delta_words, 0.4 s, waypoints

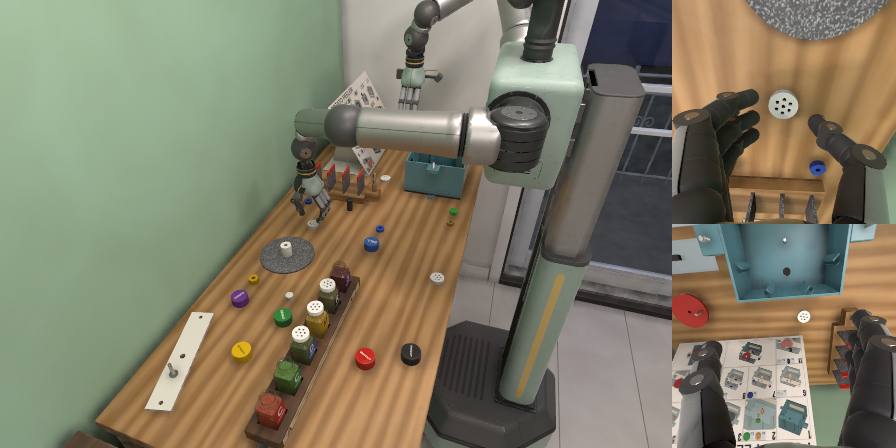R 231 589 1425, -1 100 0, -36 0 -93, 126, tips 0 -75 145, 23 74 147, 0 74 147, -23 74 147. L -122 806 1133, 1 100 0, -93 1 36, 49, tips 0 34 145, 23 -33 146, 0 -33 147, -23 -34 147. Base. Camera 859, -3 60 80, 100 5 0

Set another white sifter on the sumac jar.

R right 0 tipaway 0 L right 1 down 33 away 1 tipaway 0 open 1t500500500i500500501m500500501r500500500 B500500500
